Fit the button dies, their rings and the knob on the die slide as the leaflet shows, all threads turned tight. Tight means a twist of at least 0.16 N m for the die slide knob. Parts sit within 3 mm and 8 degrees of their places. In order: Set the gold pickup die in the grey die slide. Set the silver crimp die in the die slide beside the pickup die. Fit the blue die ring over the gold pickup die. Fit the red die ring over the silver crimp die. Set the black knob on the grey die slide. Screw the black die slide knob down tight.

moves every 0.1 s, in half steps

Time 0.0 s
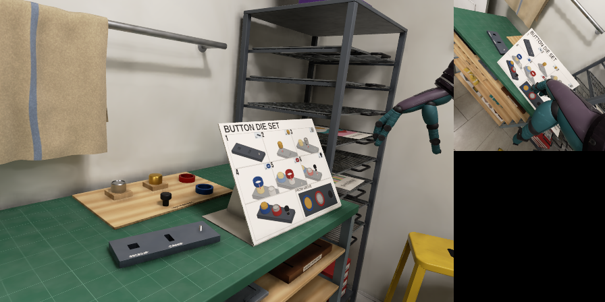C513 R606529422500600500411500546096t515488623i521606624m504606625r487607622l472604602e611426345

R499498497
hold
Ri501500500r500489501l500498501
Ri502500500m501500500r500458494l502476507
Rm502500500r502436467l506446496
Rm502500500r503448447l507438468
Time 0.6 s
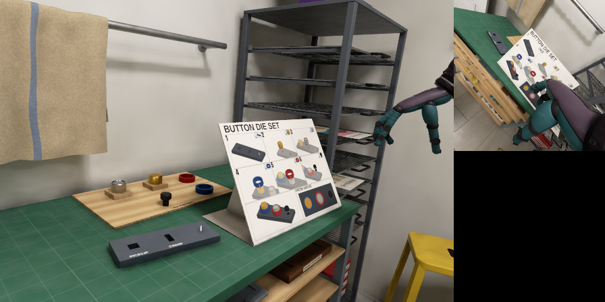C513 R606529422500600500411500546096t515488623i523605624m505606625r488564615l474578609e611426345

Ri501500500r502475456l504461454
Rl502488462
hold
Rt500501500i500499500m500499500r500501495l501500494
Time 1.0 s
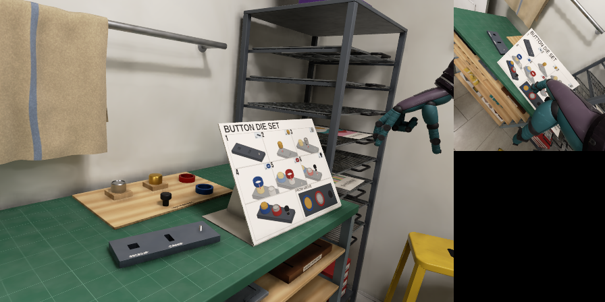C513 R606529422500600500411500546096t515488623i524605624m506606625r490539571l479539562e611426345

R491492501t500512501i500485501m500488500l500500498
R478482503i500485501
R454468510t500515501i500487500m500488500
R428458514t500511500i500496500m500488500
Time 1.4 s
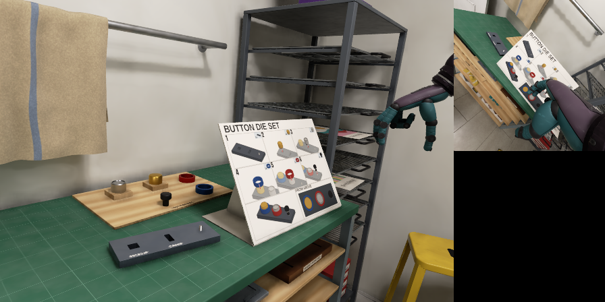C513 R604527423500600500411500546077t515500624i524590625m506594625r490540567l478539560e609425345

R404452521t500507500i500495500m500495500
R384454526t500504500m500495500
R374460529t500504500i500498500m500499500r500500499
R367466531t500511500i500496500m500495499r500500497l501500498
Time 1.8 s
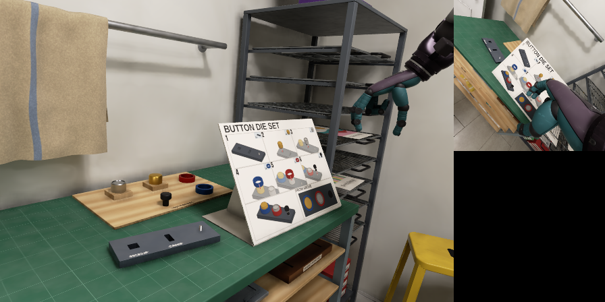C513 R588521427500600500411500546063t515508624i524586625m506587625r490540566l478539560e602421344

R365472531t500503500i500498500m500498500r500500499l501500500
R363476530t500498500i500499500r500500501
R361480529i500501500l500500501
R361484529
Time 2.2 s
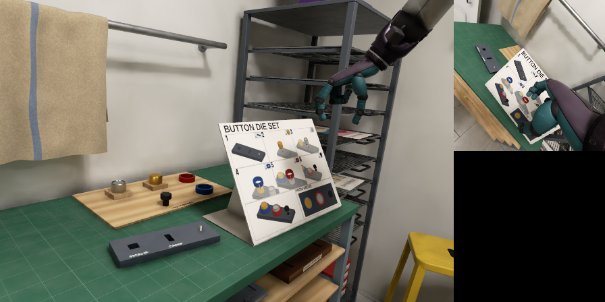C513 R566517432500600499411500546059t515510624i524584625m506585625r490540566l479539559e593420347

R361486531
R361490531
R361490531
R363492530
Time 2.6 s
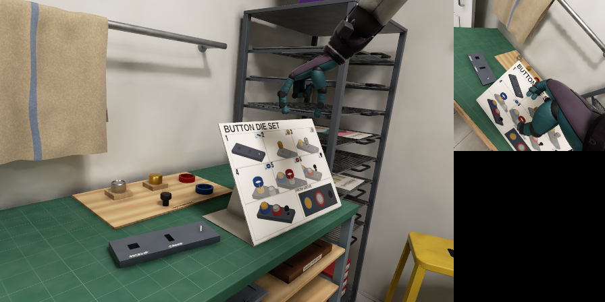C513 R545515437500600499411500546061t515509624i524585625m506585625r490540566l479539560e583423351

R370494528
R382496526
R403498520
R428496514
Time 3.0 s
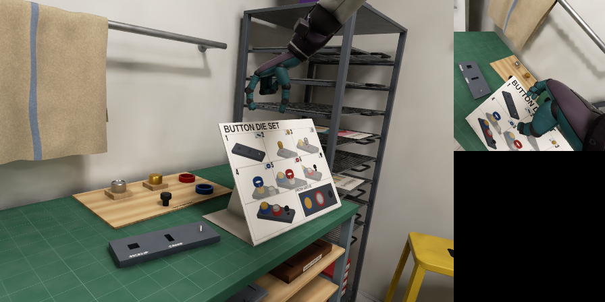C513 R525515442500600499411501546061t515509624i524585625m506585625r490540566l479539560e573427355

R453496507
hold
hold
hold
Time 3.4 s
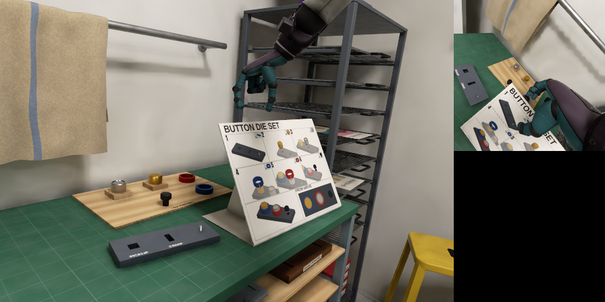C513 R519515443500600500411500546061t515509624i524585625m506585625r490540566l479539560e570429356

hold
hold
hold
R502496494
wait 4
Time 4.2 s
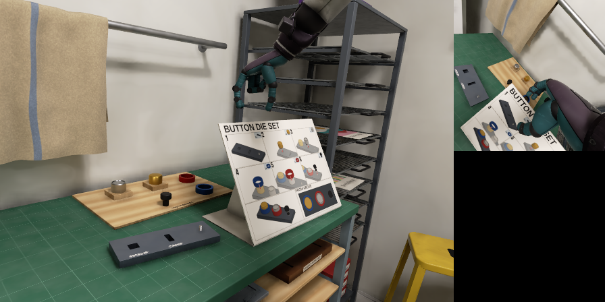C513 R519514443500600500411500546061t515509624i524585625m506585625r490540566l479539560e570428356

B501497502
B504489506
B508477512
B512465517
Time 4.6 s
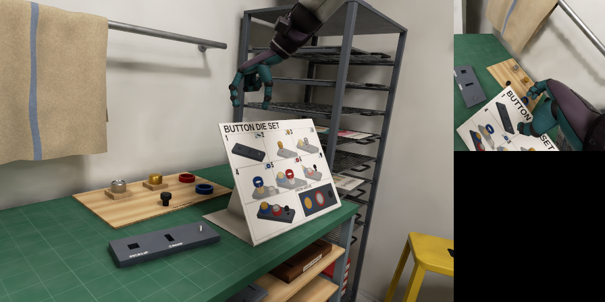C513 R516514446500600500410500543061t515509624i524585625m506585625r490540566l479539560e569428360

B515455522
B519447526
B521442530
B522438532
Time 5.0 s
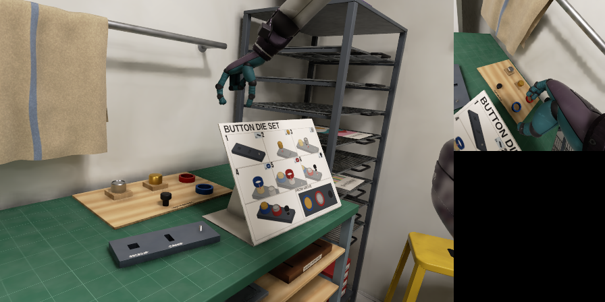C513 R507514465500600500407500536061t515509624i524585625m506585625r490540566l479539560e567428380

B522437532
B522438531
B521442529
B519448527
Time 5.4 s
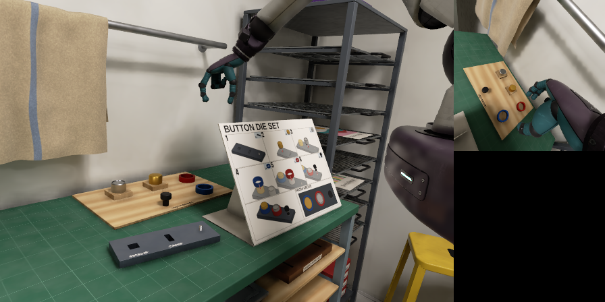C513 R494514484500600500404500528061t515509624i524585625m506585625r490540566l479539560e561428405

B516456523
B512465518
B508476512
B504488507
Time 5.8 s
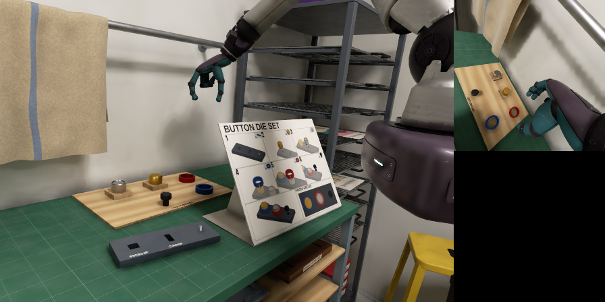C513 R486514493500600500403500523061t515509624i524585625m506585625r490540566l479539560e557428419

hold
hold
hold
hold
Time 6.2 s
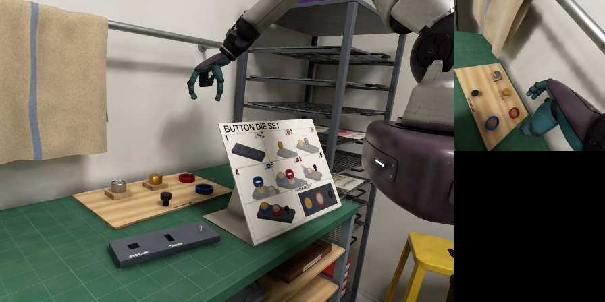C513 R486514492500600500403500523061t515509624i524585625m506585625r490540566l479539560e556428420

hold
hold
hold
R500500496
R492512497500502500500
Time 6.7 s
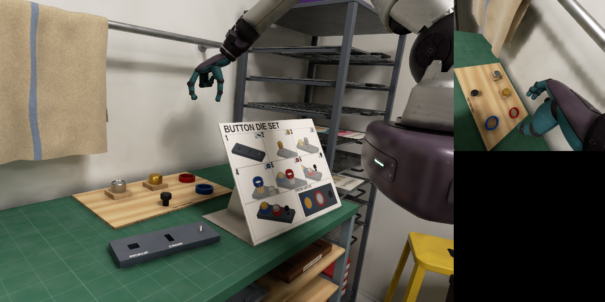C513 R486514492500600500403500523061t515509624i524585625m506585625r490540566l479539560e556428420

R478530498500504500500
R461552499500508500500
R444572498500510500500
R433590498502512501500
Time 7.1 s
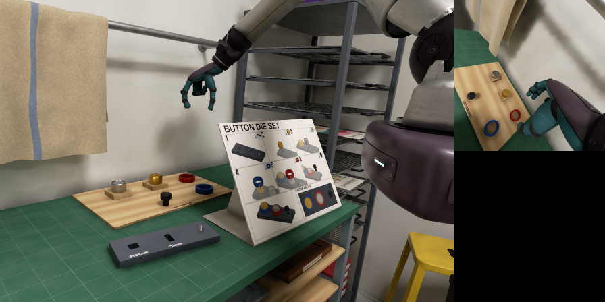C513 R480523493500600499404500527061t515509624i524585625m506585625r490540566l479539560e552432422

R425600499502514501500
R420606499502514501500
R418610498502514501500
R418612498502514501500
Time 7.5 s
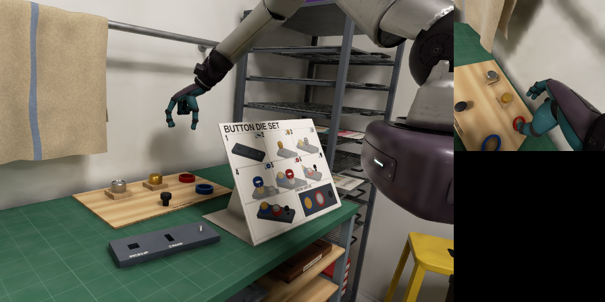C513 R467540493500600499406500534061t515509624i524585625m506585625r490540566l479539560e543443425

R418612498502516501500
R420612499502516501500
R424612497502516501500
R433608498502514501500
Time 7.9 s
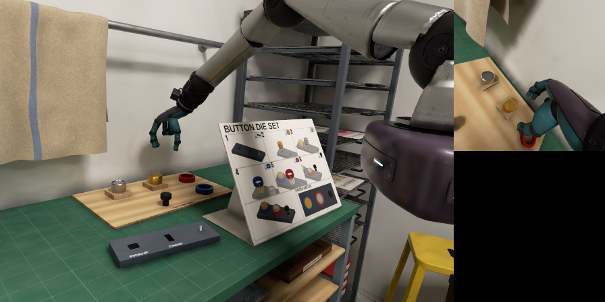C513 R454558493500600499409500542061t515509624i524585625m506585625r490540566l479539560e532458427

R446598496502512501500
R462580497
R476560497502506501500
R489536498
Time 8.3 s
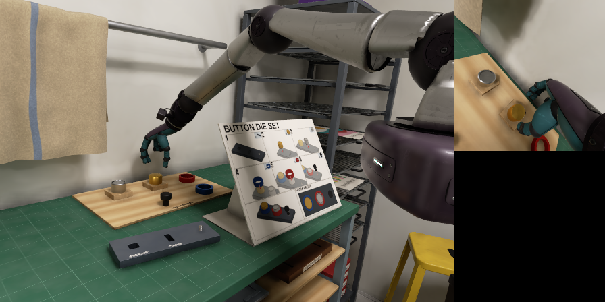C513 R448570493500600500411500546061t515509624i524585625m506585625r490540566l479539560e525473426

R497518498
hold
hold
hold
hold
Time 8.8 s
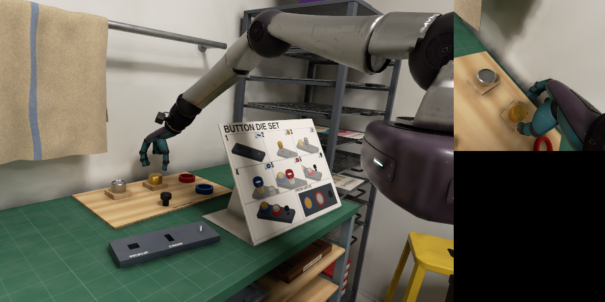C513 R448572493500600500411500546061t515509624i524585625m506585625r490540566l479539560e524475426

hold
R505512496
R506528494499500497500
R506542494
R505546496t500505500i500495500m500495500
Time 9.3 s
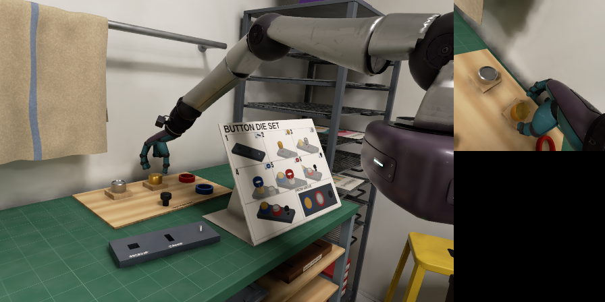C513 R448575493500600500411500546061t515509624i524585625m506585625r490540566l479539560e524477426

R503546495500500500500
R502538497t500505500i500495500m500495500
R502526497t500504500i500495500m500495500
Rt500502500i500499500m500498500
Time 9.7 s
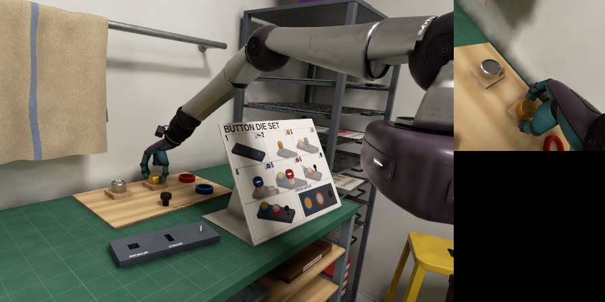C513 R448582492501600500411501546050t515514624i523579625m506579625r490540566l479539560e524483426

Rt501512498i500494499m500494498r500500498l500500498
Rt500508500i500493500m500493500r500500499l501500500
Rt500511500i500488500m500488500
Rt500506500i500498500m500498500
